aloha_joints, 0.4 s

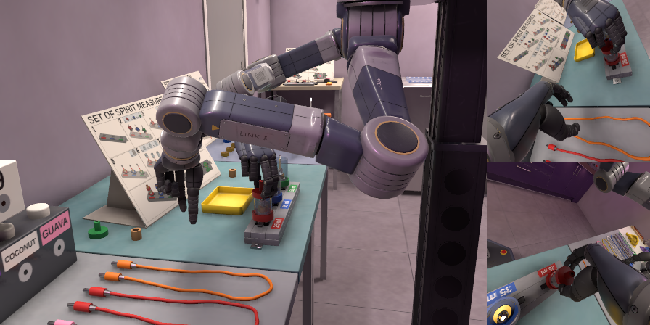R joints -8 69 -87 76 96 -61 -49, 299 196 108, 0 1 -100, -57 82 1, 36, tips 15 20 124, 23 72 125, 7 71 125, -10 43 56, -22 41 51. L joints 91 58 -74 89 91 -89 -67, 393 392 132, 0 1 -100, -50 87 0, 46, tips 15 -16 124, 24 -77 125, 6 -77 125, -10 -40 66, -22 -39 60. Torso joints 657. Base. Camera 98 1115 447, 24 -93 -28, -97 -24 -4
[1.582, 1.012, -1.295, 1.557, 1.587, -1.546, -1.162, 0.48, 0.015, -0.016, 0.124, 0.024, -0.077, 0.125, 0.006, -0.077, 0.125, -0.010, -0.040, 0.066, -0.022, -0.039, 0.060, -0.134, 1.204, -1.515, 1.334, 1.669, -1.061, -0.854, 0.38, 0.015, 0.020, 0.124, 0.023, 0.072, 0.125, 0.007, 0.071, 0.125, -0.010, 0.043, 0.056, -0.022, 0.041, 0.051, 0.657, 0.000, 0.000, 0.000]

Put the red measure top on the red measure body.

[1.582, 1.012, -1.295, 1.557, 1.587, -1.546, -1.162, 0.48, 0.015, -0.016, 0.124, 0.024, -0.078, 0.125, 0.006, -0.077, 0.125, -0.010, -0.040, 0.065, -0.021, -0.039, 0.060, -0.133, 1.196, -1.519, 1.332, 1.664, -1.056, -0.857, 0.23, 0.016, 0.037, 0.121, 0.022, 0.063, 0.123, 0.007, 0.064, 0.123, -0.010, 0.043, 0.056, -0.021, 0.041, 0.051, 0.657, 0.000, 0.000, 0.000]
